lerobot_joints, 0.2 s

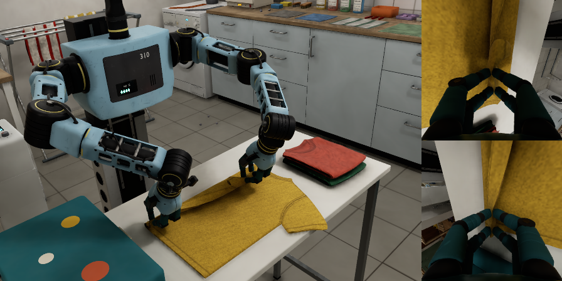R joints 89 30 -110 75 114 -91 41, 443 -169 38, -48 0 -88, 88 0 -48, 0, tips 19 -6 131, 19 8 131, -19 8 131, -19 -7 133. L joints 83 17 -99 54 -72 100 -142, 486 128 48, -48 0 -88, -88 0 48, 0, tips 19 7 131, 19 -8 131, -19 -3 131, -19 12 130. Torso joints 662. Base. Camera 1182 -567 688, -69 55 -47, 65 76 -6
{"right_j1.pos": 89.0, "right_j2.pos": 29.6, "right_j3.pos": -110.2, "right_j4.pos": 74.8, "right_j5.pos": 114.0, "right_j6.pos": -91.0, "right_j7.pos": 40.9, "right_grip.pos": 0, "right_thumb_x.pos": 18.5, "right_thumb_y.pos": -6.2, "right_thumb_z.pos": 131.1, "right_index_x.pos": 18.6, "right_index_y.pos": 8.2, "right_index_z.pos": 130.6, "right_middle_x.pos": -18.6, "right_middle_y.pos": 8.1, "right_middle_z.pos": 131.3, "right_ring_x.pos": -18.6, "right_ring_y.pos": -7.2, "right_ring_z.pos": 132.5, "left_j1.pos": 82.9, "left_j2.pos": 16.8, "left_j3.pos": -99.1, "left_j4.pos": 54.3, "left_j5.pos": -71.6, "left_j6.pos": 99.5, "left_j7.pos": -142.5, "left_grip.pos": 0, "left_thumb_x.pos": 18.7, "left_thumb_y.pos": 6.8, "left_thumb_z.pos": 131.3, "left_index_x.pos": 18.6, "left_index_y.pos": -8.4, "left_index_z.pos": 130.8, "left_middle_x.pos": -18.6, "left_middle_y.pos": -3.2, "left_middle_z.pos": 130.6, "left_ring_x.pos": -18.6, "left_ring_y.pos": 11.9, "left_ring_z.pos": 130.4, "t1.pos": 661.8, "forward.pos": 0.0, "left.pos": 0.0, "turn_left.pos": 0.0}

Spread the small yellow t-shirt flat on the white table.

{"right_j1.pos": 87.6, "right_j2.pos": 28.4, "right_j3.pos": -110.2, "right_j4.pos": 72.1, "right_j5.pos": 114.3, "right_j6.pos": -91.5, "right_j7.pos": 39.5, "right_grip.pos": 0, "right_thumb_x.pos": 18.6, "right_thumb_y.pos": 25.4, "right_thumb_z.pos": 107.5, "right_index_x.pos": 18.6, "right_index_y.pos": -35.5, "right_index_z.pos": 92.3, "right_middle_x.pos": -18.6, "right_middle_y.pos": -35.6, "right_middle_z.pos": 92.2, "right_ring_x.pos": -18.6, "right_ring_y.pos": 39.1, "right_ring_z.pos": 88.9, "left_j1.pos": 80.9, "left_j2.pos": 13.7, "left_j3.pos": -99.6, "left_j4.pos": 48.1, "left_j5.pos": -72.0, "left_j6.pos": 99.8, "left_j7.pos": -145.6, "left_grip.pos": 0, "left_thumb_x.pos": 18.6, "left_thumb_y.pos": -25.1, "left_thumb_z.pos": 107.4, "left_index_x.pos": 18.6, "left_index_y.pos": 35.6, "left_index_z.pos": 92.2, "left_middle_x.pos": -18.6, "left_middle_y.pos": 37.2, "left_middle_z.pos": 91.1, "left_ring_x.pos": -18.6, "left_ring_y.pos": -31.4, "left_ring_z.pos": 95.5, "t1.pos": 661.8, "forward.pos": 0.0, "left.pos": -0.1, "turn_left.pos": 0.0}
